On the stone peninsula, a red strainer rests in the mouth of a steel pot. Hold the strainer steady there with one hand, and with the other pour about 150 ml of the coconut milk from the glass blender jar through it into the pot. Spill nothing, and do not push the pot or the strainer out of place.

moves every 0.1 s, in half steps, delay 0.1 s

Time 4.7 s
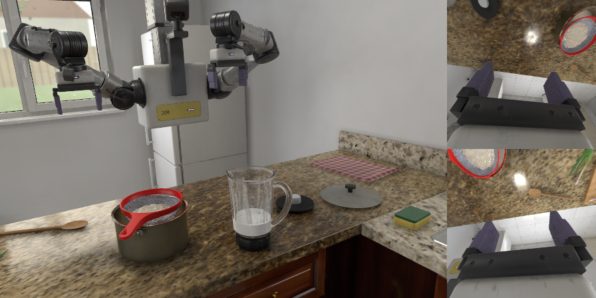C514 R398523481500600500412500453094e340469537 L507513507500600500412500453094e543482578

hold
B504500501
B513500505
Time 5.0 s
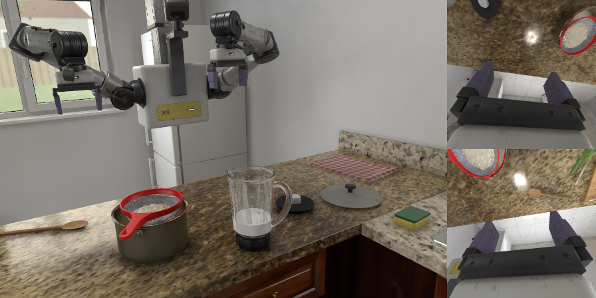C514 R399523481500600500412500453094e340469537 L507513507500600500412500453094e543482578

B527500509
B540500514
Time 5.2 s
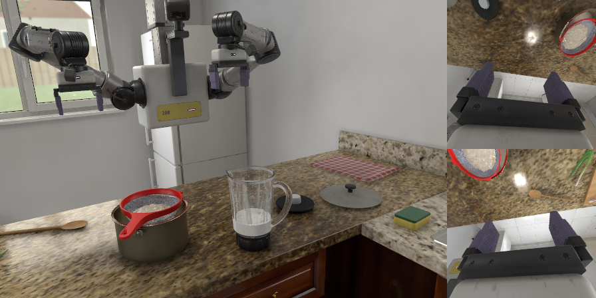C514 R401524479500600500412500452094e341469535 L509513505500600500412500452094e545482577

B551500517
B558499520
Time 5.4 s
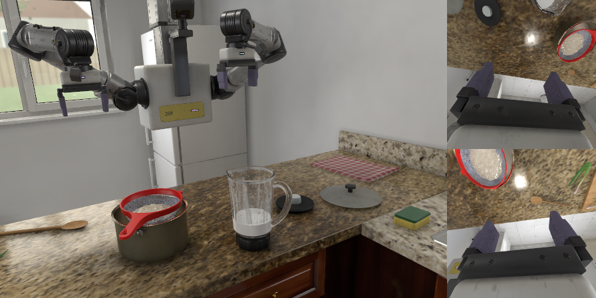C514 R409524469500600500413500450094e346469526 L516513498500600500413500450094e549482572

B563497522
B565496523
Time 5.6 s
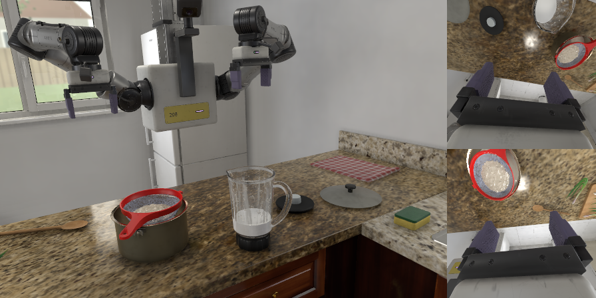C514 R420524457500600500415500448094e355469513 L526513489500600500415500447094e556482565

B563496522
B558496520
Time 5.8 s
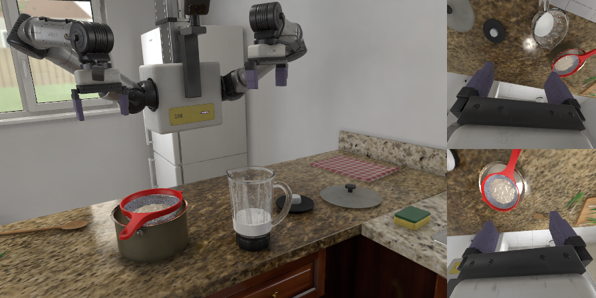C514 R431523443500600500417500445094e365469498 L536513479500600500417500445094e564482556

B550495517
B540495514
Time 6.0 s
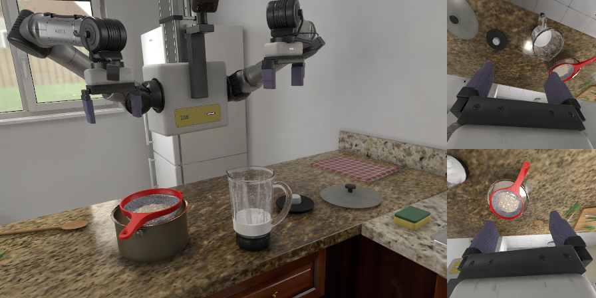C514 R442523432500600500418500443094e374469484 L546513471500600500418500442094e572482548

B527497510
B514499505
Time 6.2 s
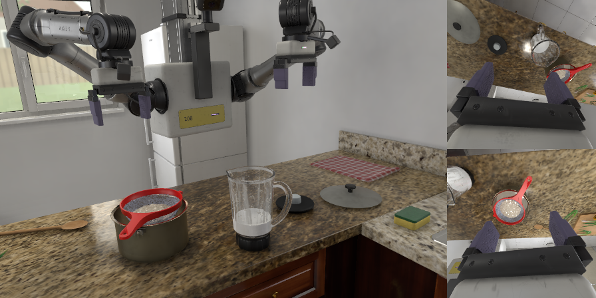C514 R448523424500600500419500441094e381469474 L552513465500600500420500441094e577482542

hold
hold
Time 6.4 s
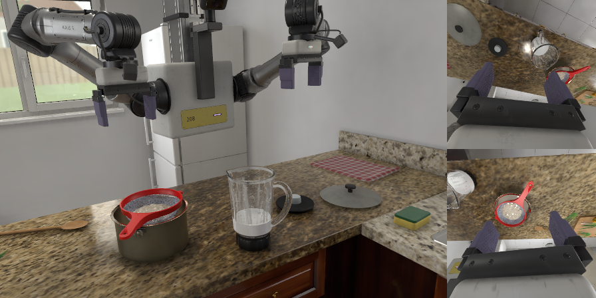C514 R451523423500600500420500441094e384469470 L554513464500600500420500440094e579482540

hold
hold
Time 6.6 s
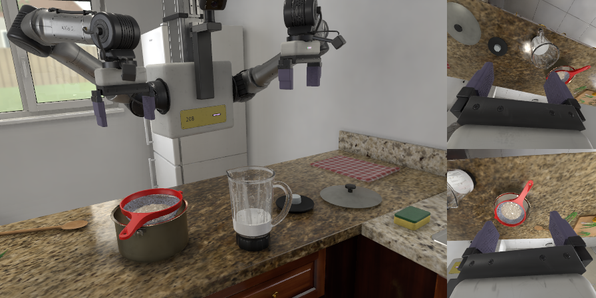C514 R450523423500600500420500441094e383469470 L553513464500600500420500440094e579482540

hold
hold
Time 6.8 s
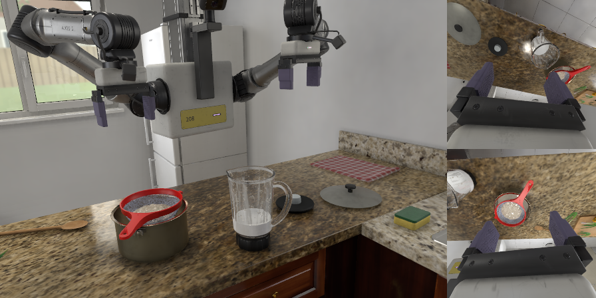C514 R450523423500600500420500441094e383469470 L553513464500600500420500440094e579482540

R499506498501502502500 L500508500496504498500
R499512498504506502495 L500516500492508495491
R495524496507510503500 L501532497486514493500
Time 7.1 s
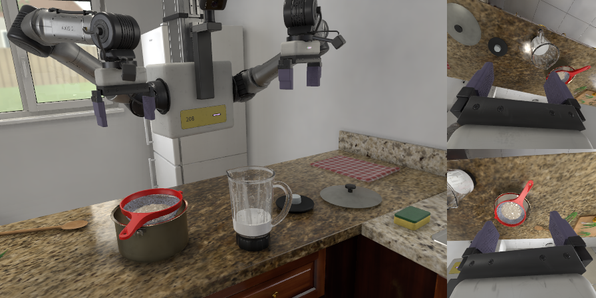C514 R450524423500600500419500441094e384469470 L553513464501600499419500441094e579482541

R492534495509514506490 L501544494478520488481
R488546493512520507500 L501562494471528485500
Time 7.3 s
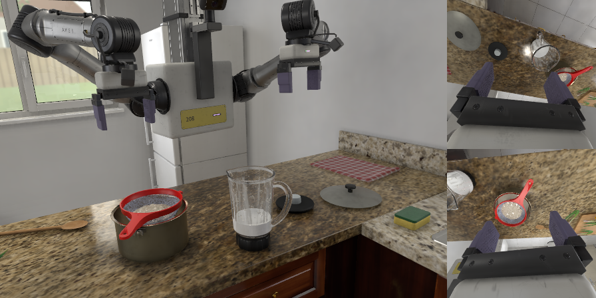C514 R449526423499600503417500444094e384469469 L553516464503600494417499445094e581483542

R488552493514524507484 L498572494463532483476
R487558491517526508500 L497578492459536484500e545530533
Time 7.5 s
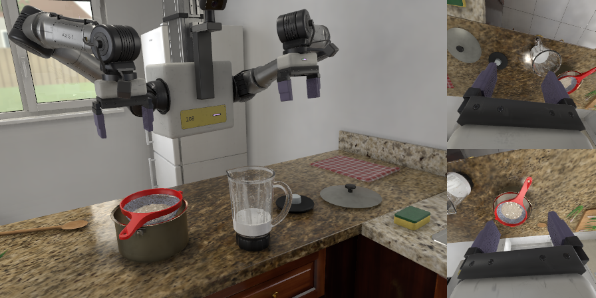C514 R448531422496600507414500450085e386470467 L553522463508598484412499453079e585485544

R489560490517526508495 L496580493458538486484
R489562490519528507500 L496580493456538490500
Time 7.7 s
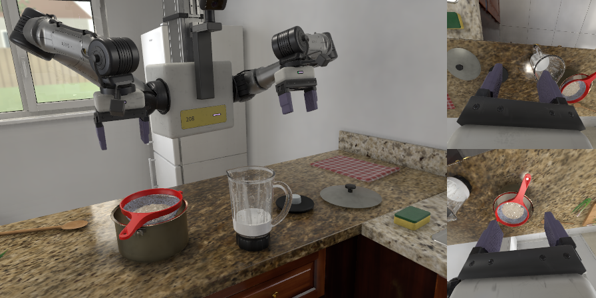C514 R447537421494599513409500458078e388472465 L553531462511594468406499465064e590488547

R489562490519528507494 L493580493455538493488
R487562491518528505500 L491578494455538496500
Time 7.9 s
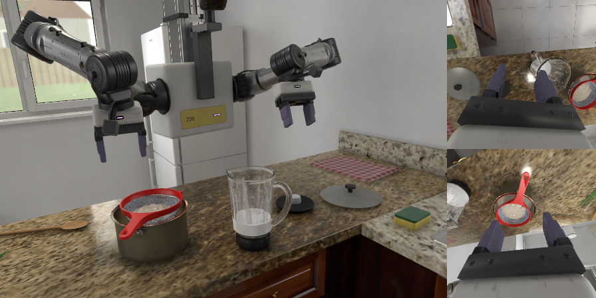C514 R446543420493598520405500468073e390474462 L553539462509587452402499479054e595494551

R489562490519526504496 L491578494454538499490
R489566490518526503500 L492582495453538501500
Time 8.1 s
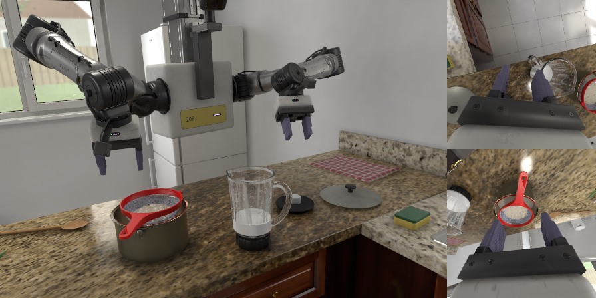C514 R445550419494596528403500477067e392477459 L552547461503578438400499493043e599501554

R492572491518526503500 L492586495456538505496
R490580492517526501500e512526485 L491588496458536508500e523620540
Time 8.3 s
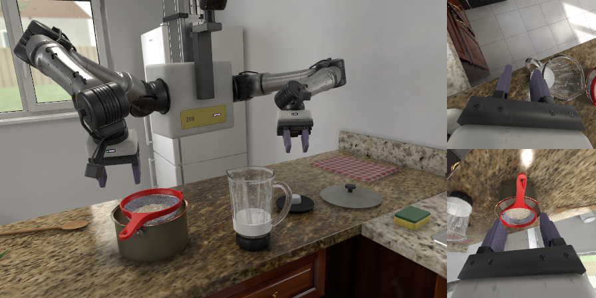C514 R444557418496594535401500487063e394481456 L551556460494567426400499507035e604512558

R492584491517524501500e519548471 L492588498460532509500e513624539
R495578492514518500500 L493580500466526510500
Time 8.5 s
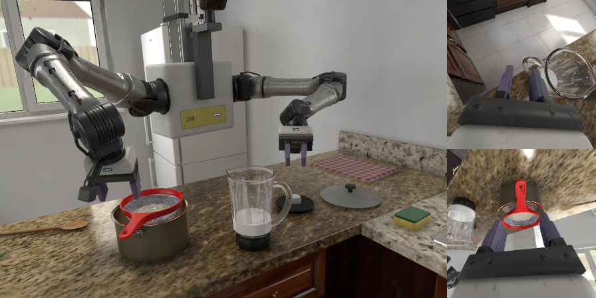C514 R443565417499591542400500497063e396485453 L549565460481555418402498521031e606524562

R494568494512516500497 L497568499474522507500
R495548496506512498500 L500548500483516506500
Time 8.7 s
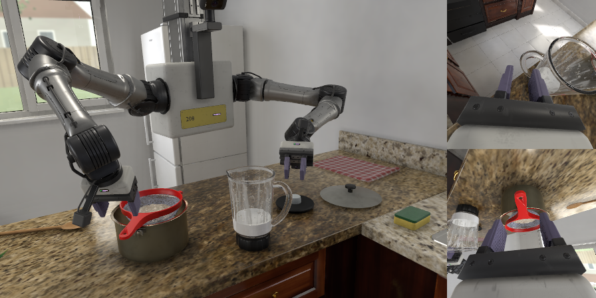C514 R442574416502588547400500504063e398491450 L548574460471543415405499531031e606537566

R498530497504506500500 L502532499489508505500
R499514498
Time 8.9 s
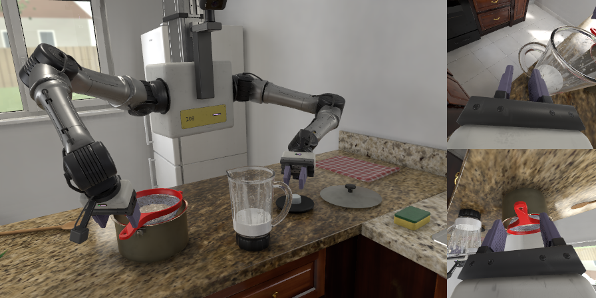C514 R441579416504587549400500509060e399495449 L548579460465537414407499538031e606544568

R500504500 L500506500
L499500498500500500500
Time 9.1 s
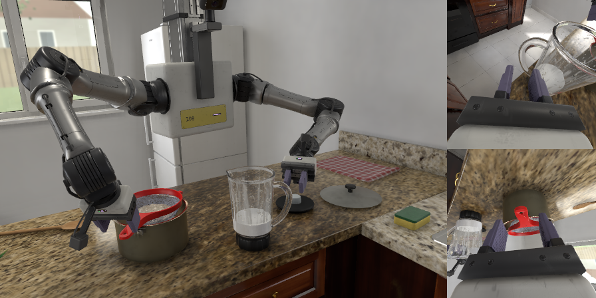C514 R441581416505586550400500509060e400496448 L548581460463534414408499539031e605547569

L500500500
hold
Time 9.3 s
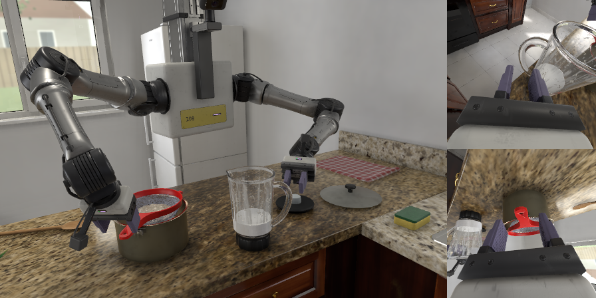C514 R441581416505586550400500509060e400496448 L548581460463534414408499539031e605547569

hold
hold
